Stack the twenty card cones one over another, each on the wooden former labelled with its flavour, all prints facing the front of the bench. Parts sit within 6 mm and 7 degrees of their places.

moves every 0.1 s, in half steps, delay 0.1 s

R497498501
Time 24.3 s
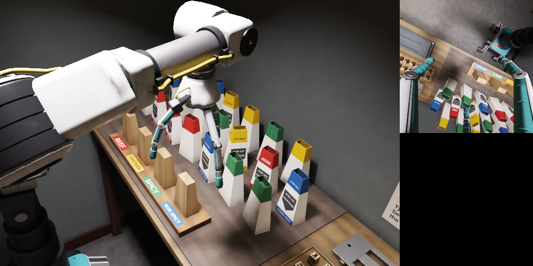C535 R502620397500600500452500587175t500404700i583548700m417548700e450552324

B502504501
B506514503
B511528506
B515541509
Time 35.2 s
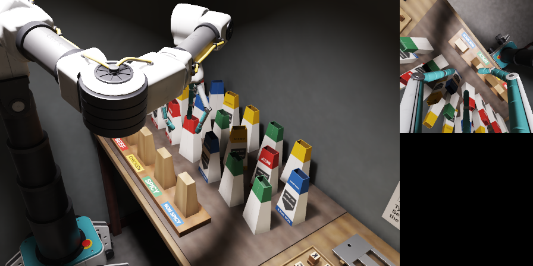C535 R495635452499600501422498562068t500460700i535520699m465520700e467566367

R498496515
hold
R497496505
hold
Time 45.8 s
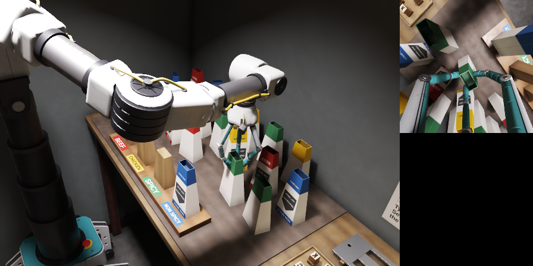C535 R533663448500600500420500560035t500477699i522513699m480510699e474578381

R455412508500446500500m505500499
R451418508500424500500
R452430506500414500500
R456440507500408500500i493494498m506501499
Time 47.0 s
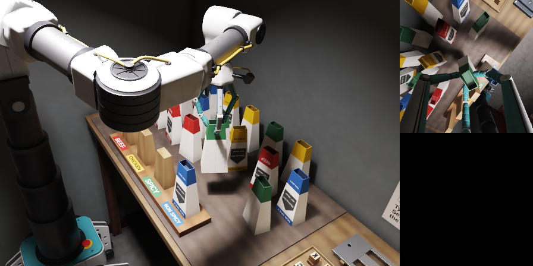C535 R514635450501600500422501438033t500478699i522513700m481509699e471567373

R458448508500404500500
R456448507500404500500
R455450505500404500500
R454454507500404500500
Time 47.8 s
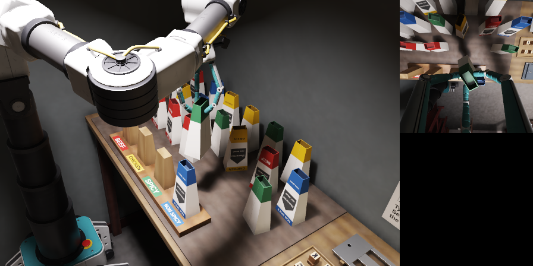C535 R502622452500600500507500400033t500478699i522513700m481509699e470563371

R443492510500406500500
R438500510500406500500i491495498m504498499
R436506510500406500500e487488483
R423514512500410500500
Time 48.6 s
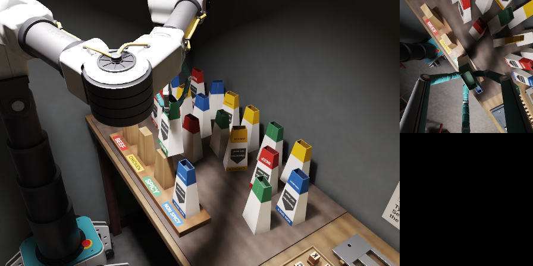C535 R481623456500600500587500451033t500478699i522513700m481509699e469562369

R471504506502496501500
hold
hold
hold
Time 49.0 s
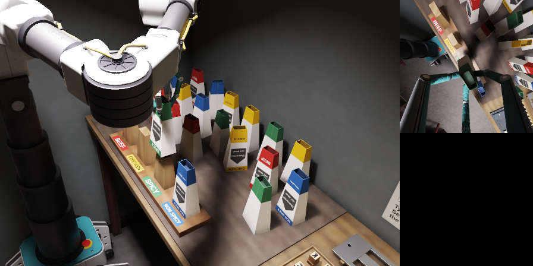C535 R476624456500600500589500454033t500478699i523513700m481509698e469563369

hold
R496522500499498497500
R495548497500496496500
R493580496500496493500
R495602497
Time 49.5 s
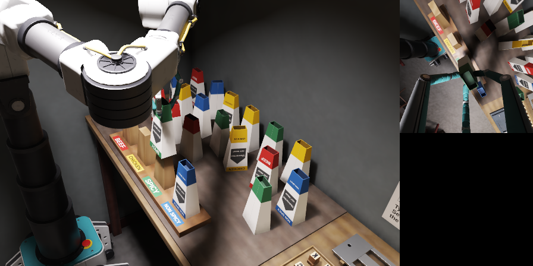C535 R476627456501600501589500455033t500478699i523513700m481509698e468563369

R494616499
R496620500
R496610500
R496592500
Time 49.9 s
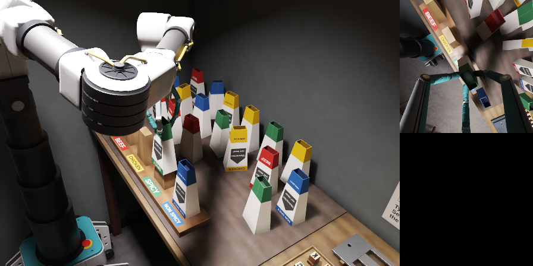C535 R476644456503600500590498456033t500478699i523513700m481509698e467566368

R497568501m505501499
R496546502
hold
R497510501i491496497m504499499
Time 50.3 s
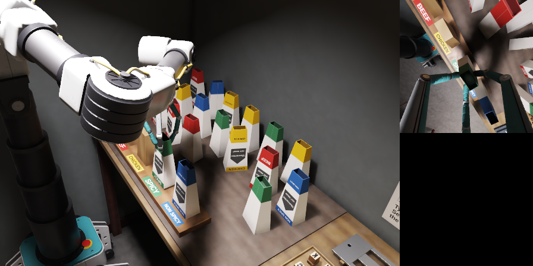C535 R476656456503600500590498456033t500478699i523513700m482510698e467570369

hold
hold
hold
R496500502t500503499i494496498m503500499
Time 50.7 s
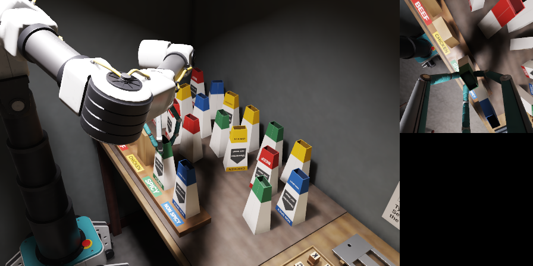C535 R476659456503600501590497456033t500479698i522514699m481510698e467571369

Rt500501500i498499500m501500500
Rt500499500i501500500m499500500
Rt500498500i501500500m499501500
R497496501t500497500i502501500m498501500
R497490501t500497500i502501500m498502500
R497468501t500494500i505502500m494504500
R497442501t500488501i509505500m489507501
R497414501t500486501i510505500m487508501
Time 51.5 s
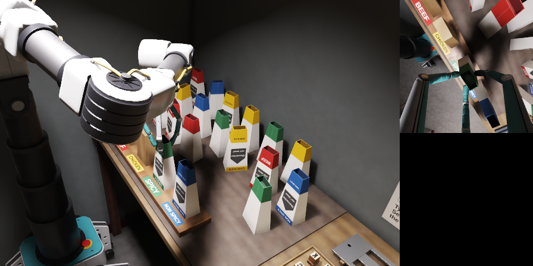C535 R476658456503600501590498456042t500474698i526516700m478511699e467571369

R500402504i506504500
R505418522500510500500t500495500i503501500m495504500
R516446543500524500500e527508533
R524474557499548502500t500499500e537526550
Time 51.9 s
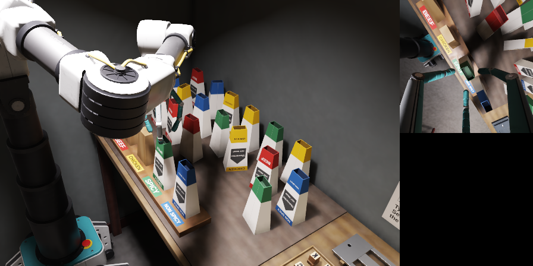C535 R476645456503600501589497455067t500460699i535520700m465519700e467567368

R529490564499570502500e540530557
R527500563499586502500e537536559
R526506562500594500500
R526512562500596500500
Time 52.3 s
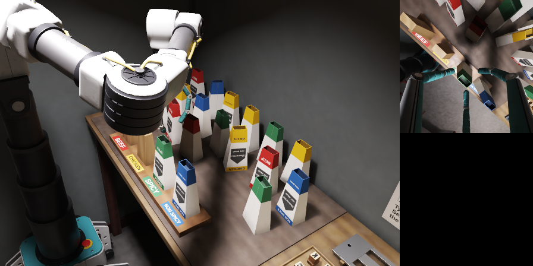C535 R481642465502600500571498429069t500460699i535520700m464520699e474572378

R527516563500598500500
R527518563502598501500
R527518560502598501500
R527518560502596501500
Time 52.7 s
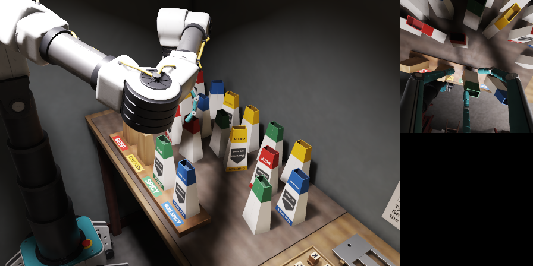C535 R485644475501600499526499403069t500460699i535520700m464520699e478579388

R525520559500596500500
R527520560501596498500
R527522560501598498500
R527526563503594499500
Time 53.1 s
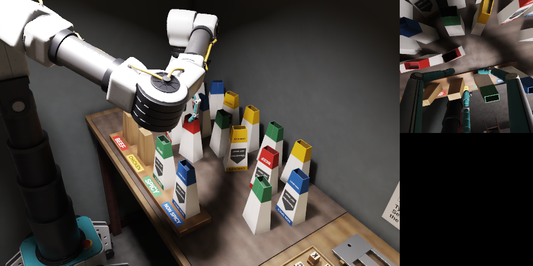C535 R489647483500600499481499402069t500460699i535520700m464520699e481584398

R527530563503588499500
R525530559501564498500
R522528553501538498500
R513518536
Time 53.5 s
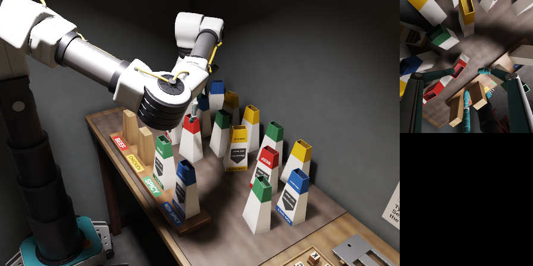C535 R495652494499600500433500426069t500460699i535520700m464520699e482590407

R507510520
hold
hold
hold
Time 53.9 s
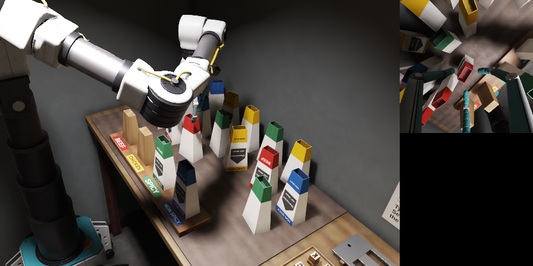C535 R497655498500600500428500431069t500460699i535520700m464520699e482591411

R497526501500502500500t500503500i497499500m502499500
R498550499t500508500i492496500m507496500
R497560498t500512500i489494500m510494500
R497548498t500512500i489494500m510494500
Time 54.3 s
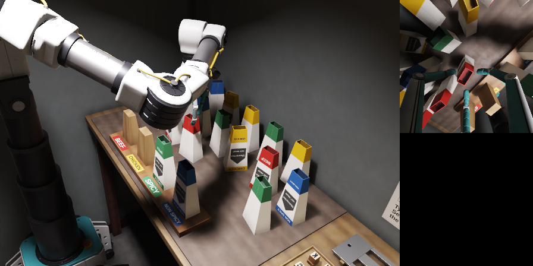C535 R497660498500600500427500432059t500465699i530518700m468518700e482592411

R497528501t500510500i495497500m510494500
Rt500504499i494496498m506497499
Rt500505499i492495498m507496498
R497502501t500506499i491494498m507496498
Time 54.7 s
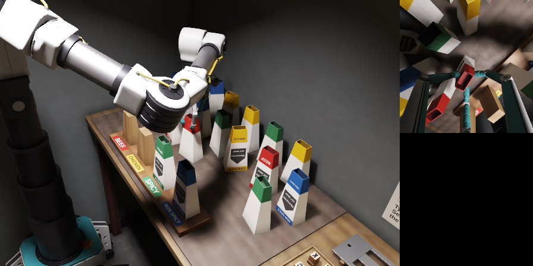C535 R497664498500600500427500432039t500475699i522513700m478513700e481595411

Rt500506499
R496496500
R497472501
R497442501498496499500
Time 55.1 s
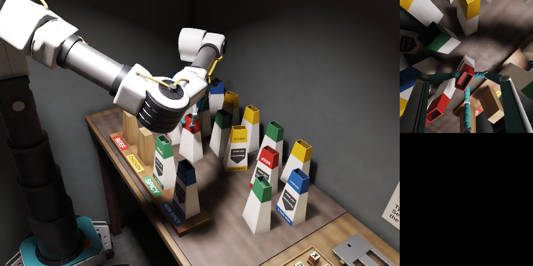C535 R497665498500600500427500432033t500475699i518512699m482513699e481595411

R497404501500478500500
R497382501500456500500
R497378501500434500500
R497386501500418500500
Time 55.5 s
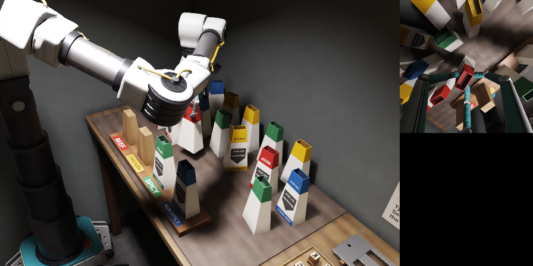C535 R497651498500600501437500423033t500475699i518512699m482513698e483590411

R495396501500410500500
R495400501500406500500e522432499
R495402501500404500500e522426499
R495404501500404500500e522412495
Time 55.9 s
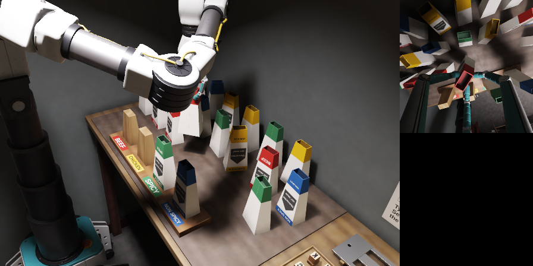C535 R497635498500600501480501402033t500475699i518512699m482513698e486582412

R486414503500404500500e517428499
R477422507500406500500e514432499
R461440511500406500500e511444502
R446454516500406500500e508460510
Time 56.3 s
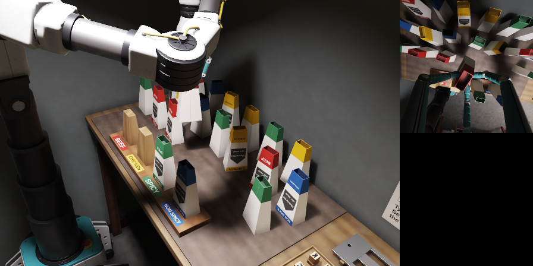C535 R495623499500600501525501403033t500475699i518512699m482513698e490569412

R431472522500404500500e507476516
R420482524499404502500
R414490527499404502500
R408494529499404502500e508482530
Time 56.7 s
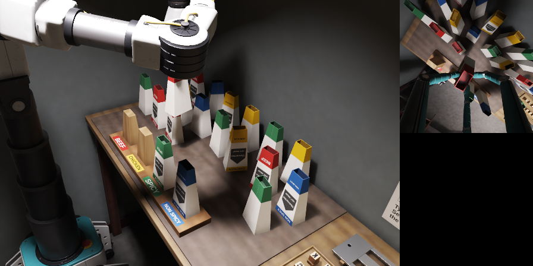C535 R486617502500600500569500428033t500475699i518512699m482513698e491564415

R405496530502406501500e507480532
R405498530502406501500e506480536
R404498528502406501500e504496544
R406498528500404500500e504502547
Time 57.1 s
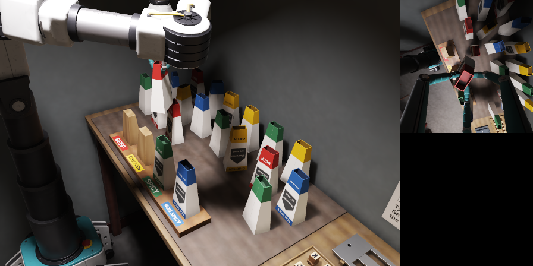C535 R471617507499600500597501478033t500475699i518512699m482513698e492561422

R404498528499404502500
R403502530499406502500
R397510532499414502500
R394522532500428500500
